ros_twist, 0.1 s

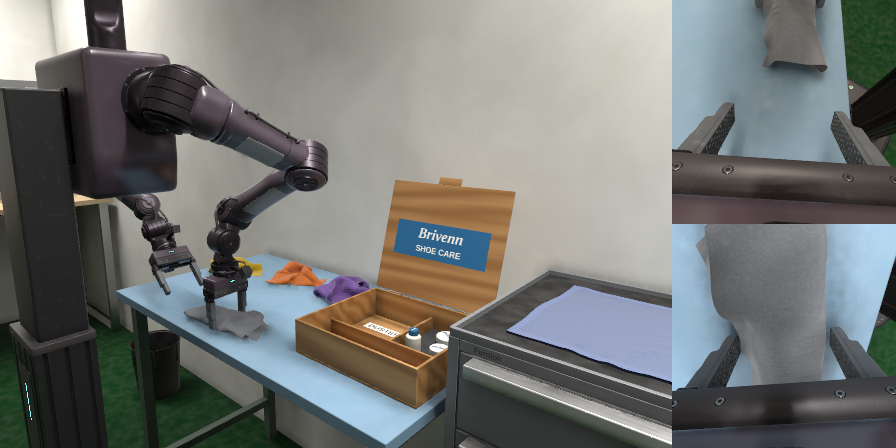R 285 -18 20, -1 0 -100, -99 -12 1, 88. L 284 199 58, 0 -72 -69, -100 0 0, 95. Base. Camera -363 -1035 523, 71 68 -21, 69 -72 0

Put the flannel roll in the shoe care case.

right_twist: {linear: {x: 0.004, y: 0.004, z: -0.012}, angular: {x: 0.00, y: 0.00, z: 0.00}}
right_gripper: {position: 0.088}
left_twist: {linear: {x: 0.000, y: 0.000, z: 0.000}, angular: {x: 0.00, y: 0.00, z: 0.00}}
left_gripper: {position: 0.095}
cmd_vel: {linear: {x: 0.000, y: 0.000}, angular: {z: 0.00}}
